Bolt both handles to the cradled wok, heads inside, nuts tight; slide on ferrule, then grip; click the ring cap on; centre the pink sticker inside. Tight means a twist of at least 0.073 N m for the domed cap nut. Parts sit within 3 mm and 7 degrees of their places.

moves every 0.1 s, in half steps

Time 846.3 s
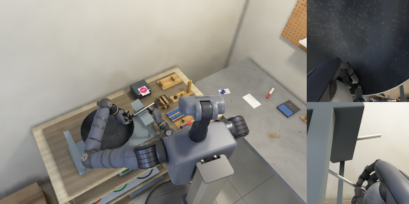C552 R488848496418530548505420559000t518540606i519555607m507545563r489543556l478542551e603839444 L465830474570549552507423563003t517467606i518439608m506457574r490460566l478461560e423803388

Li499500500
R498498499500500500500
hold
Lt501500500
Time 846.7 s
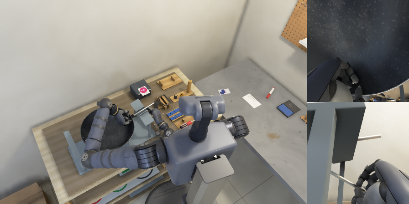C552 R488848496418530548505420559000t518540606i519555607m507545563r489543556l478542551e603839444 L466830474570549552507423563003t517467606i518439607m506457574r490460566l478461560e423803388

Lt501498500i500502500
Lt500496500i500505500
hold
Lt500501500i501505500
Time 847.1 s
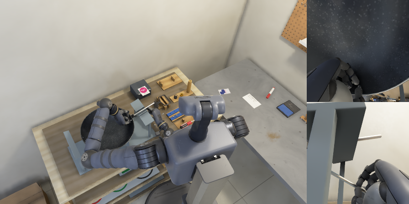C552 R488848496418530548505420559000t518540606i519555607m507545563r489543556l478542551e603839444 L465830474570549553507422563000t517465606i519444608m506457574r490460566l478461560e423803388

L502502501i501505500
hold
Lt500499500i499500500
Lt500496499i500501499m500499499r500500499l501500499
Lt501494497i501503497m500500497r500500497l501500497
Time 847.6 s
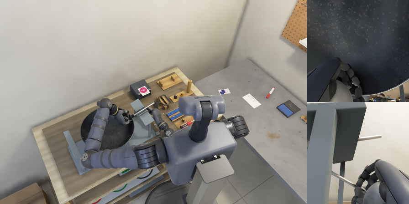C552 R488848496418530548505420559000t518540606i519555607m507545563r489543556l478542551e603839444 L465830474570549552507423563000t517466606i519446607m506457573r490460566l479461559e423803388

R502500501 Lt501494497i501504497
Lt501493497i501506497m500500497r500500497l501500497
Lm500500497r500500497l501500498
Lm500500497r500500497l500500498
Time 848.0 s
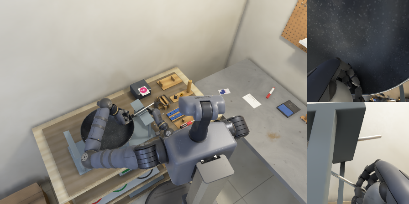C552 R488848496418530548505419559000t518540606i519555607m507545563r489543556l478542551e603839444 L465830474570549552507422563000t517465606i519446607m506457569r490460562l479461556e423803388

Lm500500497r500500497l500500498
hold
L502502501502500501500m500500497r500499497l500499498
R501500503490494493500 L502502501512508508500
R501500503479486484500 L502502501524516520500m500500497l500499498
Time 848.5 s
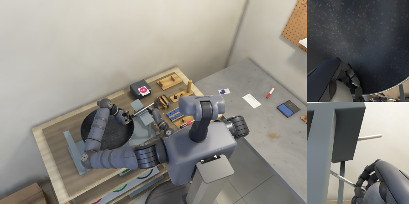C552 R488848496417533546503421562000t518540606i519555607m507545563r489543556l478542551e604839444 L465830474570548553510420560000t518465606i519446607m506457565r490460558l479460553e423803387

R501498503472482479500 L502502501532522526500
R500498500472482479500 L502502501536524527500m500499498r499499499l500499498
R499496502472480479500e522484530 L499502502536524527500
R499496502472480479500 L501502503534524526500
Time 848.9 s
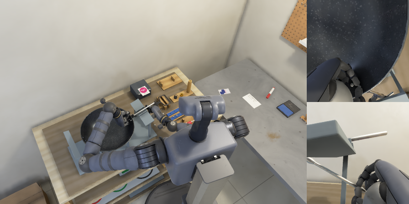C552 R488848496419553526482436575000t518540606i519555607m507545563r489543556l478542551e609837446 L465831474569549553535413535000t518465606i519446607m506456563r490459557l478459551e421801381

R498498499472480479500 L501502503534522526500m500499500r500498499
R498500499470480478500 L501502503534522526500
R498500499467480476500 L501502503538524528500
R498500499464476473500 L501500503542528532500
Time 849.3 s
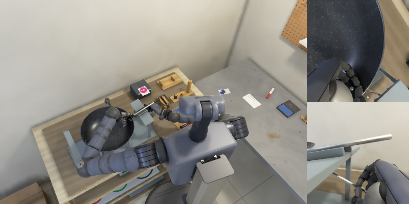C552 R488849495427569501461458582000t518540606i519555607m507545563r489543556l478542551e612823466 L465831474569549554556417504000t519465606i519446607m506455563r490457556l478458551e420799374

R498500499461474469500 L501500503548532535500
R498498499464478473500e476372592 L501500503542528532500e494480460
R500498500474484480500 L502500501531520523500
R500498500481486485500 L504498502523516517500
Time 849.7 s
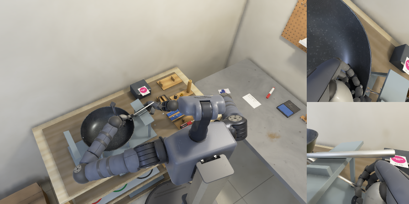C552 R488850494443578473443487581000t518540606i519555607m507545563r489543556l478542551e609799485 L465831474568549555570435470000t519465606i519446607m506455563r490457556l478458551e419795366

R498498499482488487500 L504498502521514516500
R498498499482488487500 L503498503522514514500t498494497
R499498497482488485500 L501498503520514514500
R499498497484488486500 L501498503520512514500
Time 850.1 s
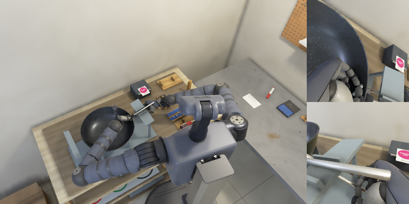C552 R489850493454578458435503576000t518540606i519555607m507545563r489543556l478542551e601782491 L464831474569548555573449454000t518464606i519446608m506455563r490457556l478458551e418794362

R499498502487492490500e450426513 L503498503518510513500
L503496503510506507500
hold
R503500499498500499500 L505496502t501497499i501506497
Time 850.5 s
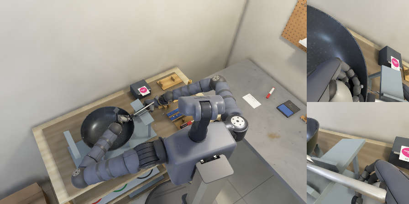C552 R489849493459578452433510573000t518540606i519555607m507545563r489543556l478542551e596772493 L464831474568548555573458446000t517460604i519448607m506455563r490457556l478458551e418794360

Lt501500501i501503499m500500501l500500501
Lm500501502r500501502l501500502
Li501504499m500501503l501501502
Lt500499500r500501502l501501502
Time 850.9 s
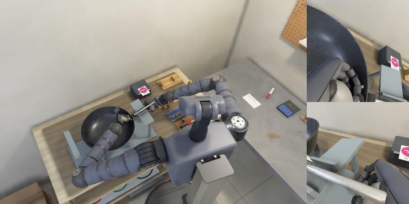C552 R489850493459577452433511573000t518540606i519555607m507545563r489543556l478542551e596772493 L465831474568548555573458446000t518460605i520448608m506456565r490458558l479459552e419794360

Lm500500502
Li500504498r500500501
Lt500499500i500502498m500500502r500500502l500500501
R498498499 L500496500t500503501i499497500m500501504r500500503l501501504
L498496499t500506501i499492500m500500505r500502506l500501503
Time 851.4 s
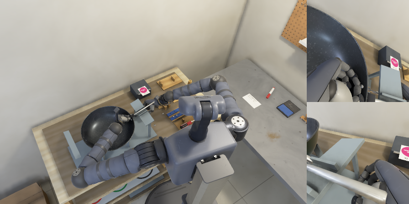C552 R489850493459577451433511573000t518540606i519555607m507545563r489543556l478542551e595772493 L465831474568548555573458446000t517461605i519446608m506457569r490458561l479460556e418793360

L496496498t500506501i499492500m500499504
Li499493500m500500502l500500502
L497500497t500502501i499497500m500500502r500500502
hold
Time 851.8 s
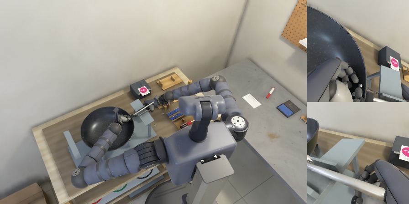C552 R489849493459577451433511573000t518540606i519555607m507545563r489543556l478542551e595772493 L464831474568548555573458446004t517466606i518439608m506456573r490460566l479461558e418793360

L498500499i500501500m500500502l500500502
hold
hold
Rt505525483i509470468 L500500500474482480500
R499500502 L501498498449466462500
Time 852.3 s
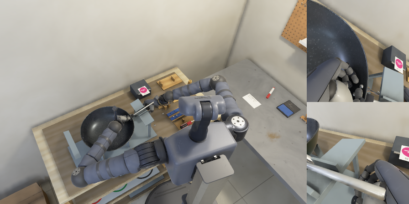C552 R489849493459577452433511573000t518540606i519555607m507545563r489543556l478542551e595772493 L464831474568548555572444459004t517467607i518439608m506456574r490460566l478461560e418793361

R499500502505504502500 L504498500456472467500
R500500500512506508500e528542495 L504500500475484482500
R502500496515508511500 L503500499483490488500
R501498498514510513500 L501498498487492490500
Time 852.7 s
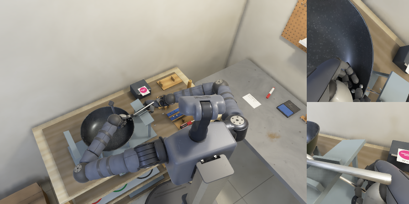C552 R488849493453578460436501577000t518540606i519555607m507545563r489543556l478542551e600780492 L464830474568549554566428481004t517467607i518439608m506456574r490460566l478461560e419796368

R502498501515512511500e537576477 L500498500487492490500
R500500500515510511500 L499498502487492490500
R500500500515510511500 L500500500487492490500
R500500500515510511500 L500500500487490490500
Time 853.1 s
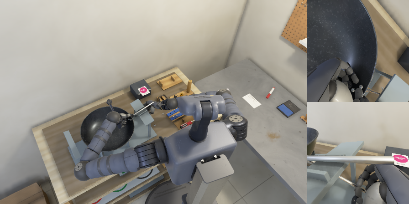C552 R488849494444578472443487581000t518540606i519555607m507545563r489543556l478542551e607795486 L464830474569548554561421492004t517467607i518439608m506456574r490460566l478461560e419797370

R500500500517510512500 L502500501487490490500
R500500500517510512500 L502500501487492490500
R501500498516512514500 L500500500483490488500
R501500498524518520500e515582439 L500500500475484482500
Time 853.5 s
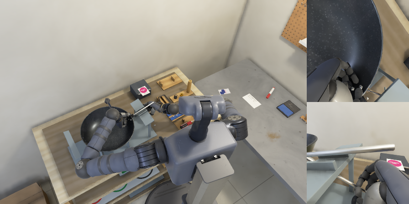C552 R488849494434574487452472583000t518540606i519555607m507545563r489543556l478542551e611808479 L464830474569549554554416507004t517467607i518439608m506456574r490460566l478461560e419798374

R501500498532522526500 L502500501470480478500
R501500498536524527500 L502498501469480475500
R501500498534524526500 L502498501468480474500
R501502498532524526500e479586381 L502500501469480477500
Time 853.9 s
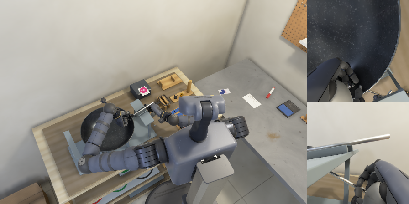C552 R488848495422560517474444578000t518540606i519555607m507545563r489543556l478542551e612830458 L465830474569548553534413535004t517467607i518439608m506456574r490460566l478461560e421800380

R501504498531522525500e474564398 L502500501472482479500
R503504499530520522500e472538430 L502500501474482480500
R500504500528520521500e475516469 L502498501472482479500
R498502499530520522500e471502500 L501498503472482479500
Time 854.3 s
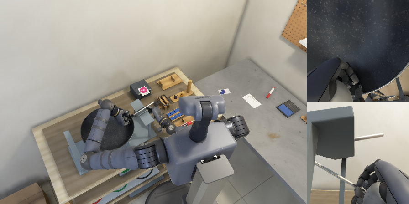C552 R488848496418540540496426567000t518540606i519555607m507545563r489543556l478542551e606839443 L465830474570548553514418556004t517467607i518439608m506456574r490460566l478461560e422802386

R498498499526516520500e471496515 L501500503477486483500
R498496499514508513500 L503502503486492492500
R499498497505502504500 L504502502
hold
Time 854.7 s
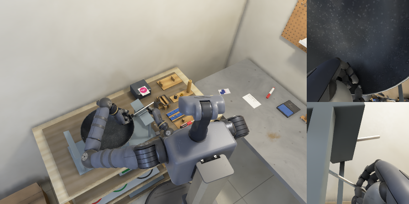C552 R488848496417530548505419559000t518540606i519555607m507545563r489543556l478542551e603838445 L465830474570549553506423563004t517467606i518440608m506456574r490460566l478461560e423803389

hold
hold
hold
Lt501500500
hold
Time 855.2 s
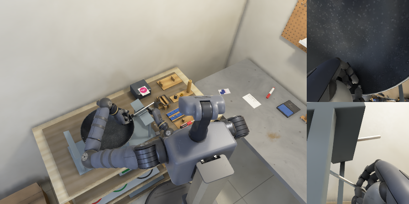C552 R488848496417530548505419559000t518540606i519555607m507545563r489543556l478542551e603838445 L465830474570549553507423563003t517466606i518440608m506456574r490460566l478461560e423803388

Li500499500
hold
Lt500496500i500504500
hold
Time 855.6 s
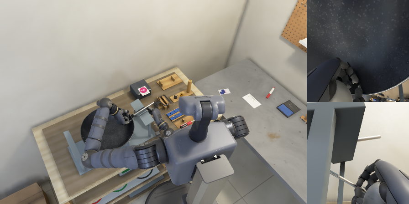C552 R488848496417530548505419559000t518540606i519555607m507545563r489543556l478542551e603838445 L465830474570549552507423563002t518466606i518440607m506456574r490460566l478461560e423803388

Lt500498500
L502502501t500502500i501505500
hold
Li500504500
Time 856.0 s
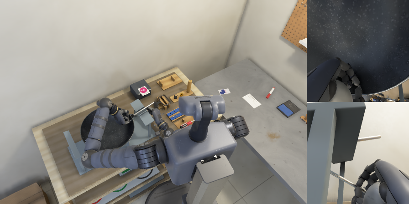C552 R488848496417530548505419559000t518540606i519555607m507545563r489543556l478542551e603838445 L465830474570549552507423563000t517466606i519446608m506456574r490460566l478461560e423803388

Lt500499500i500500499
Lt500495498i500502498m500500498r500500498l501500498
Lt501492497i501505497m500500497r500500497
Li501506497m500500497r500500497l501500497
Lt501492497i501507497m500500497r500500497
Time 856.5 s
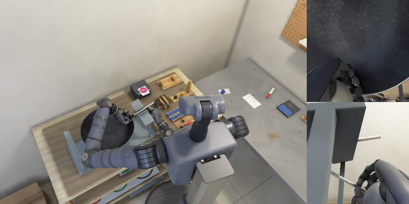C552 R488848496417530548505419559000t518540606i519555607m507545563r489543556l478542551e603838445 L465830474570549553507423563000t518465606i519447607m507456571r490460564l479461557e423803388

Lt501492496m500500497r500500497l500500498
L502502501500500500500t501492496m500500497r500500497l500500498
Lt501492496i501503499m500500497r500500497l500500498
Lm500500497r500500497l501499498
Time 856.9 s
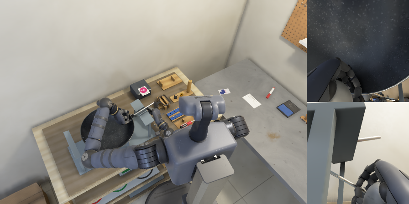C552 R488848496417530548505419559000t518540606i519555607m507545563r489543556l478542551e603838445 L465830474570549553507422563000t518463606i520451605m507456568r490460560l479460555e423803388

R499500502494498495500 Lt501492496i500504499m500500497l500499498
R499500502482490487500 Lt501491496m500500497r500499498l500499498
R501500503471484481500e527502493
R501498503470480478500e524502491 Lt501490496i501504499m500499498r500499498l500499498
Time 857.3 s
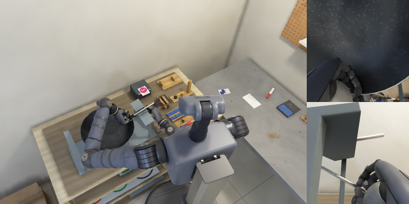C552 R487848496418542538494427568000t518540606i519555607m507545563r489543556l478542551e606838444 L465830474570549553507422563000t517463606i520452605m507456564r490459558l479459552e423803389

R501496503472480479500 Lr499499499
R499496502472480479500 Li500505498
R497498501472480479500 Lt501490495i499505498r499498499
R497500501470480478500
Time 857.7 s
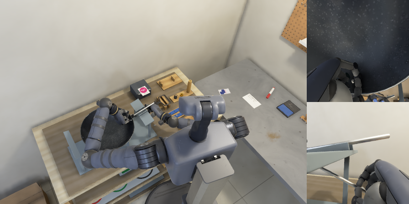C552 R488848496422560516473445579000t518540606i519555607m507545563r489543556l478542551e611832455 L465830474570549553507422563000t517463607i522453605m507455563r490458556l478458551e423803388

R498500499467480476500
R498500499464478473500
R498500499461474469500e487370612 Lt502489495i500505497
R499500502462476472500
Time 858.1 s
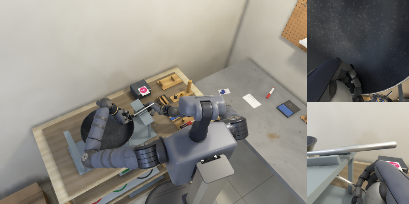C552 R488849494435575486450473582000t518540606i519555607m507545563r489543556l478542551e611811477 L465830474570549553507422563000t516463607i521452606m507455563r490457556l478458551e423803388

R500498504472484479500
R500498500481488485500
R500498500482490487500 L504502500
R499498502483490488500
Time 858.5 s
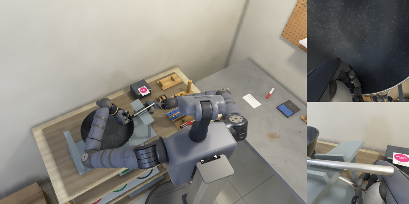C552 R488849494447578466440493579000t518540606i519555607m507545563r489543556l478542551e606792488 L465830474570549553507422563000t516462607i520452606m507455563r490457556l478458551e423803388

R498500499484490486500
R498500499484490486500
R500500500483490488500
R500498504488494492500
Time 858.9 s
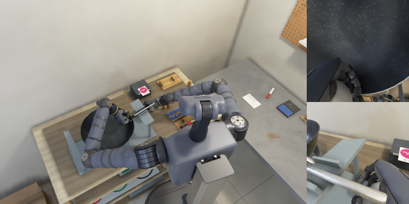C552 R488850493458578454433508574000t518540606i519555607m507545563r489543556l478542551e597775492 L465830474570549553507423563000t516462607i520451606m507455563r490457556l478458551e423803388

hold
hold
hold
hold
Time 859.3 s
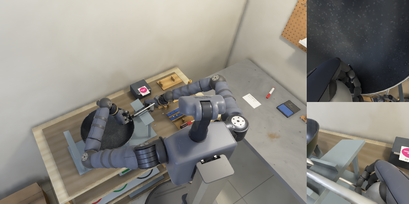C552 R488849493459577452433510573000t518540606i519555607m507545563r489543556l478542551e595771493 L465830474570549553507423563000t516462607i520451606m507455563r490457556l478458551e423803388

Lt503492495i501504497m500500501r500500501l500500501
L502502501t502497498i500497500m500501505r500500503
Lt501503499i498490501m499499507r500502509l501502505
Lt501505500i498488502m499501509l501502507
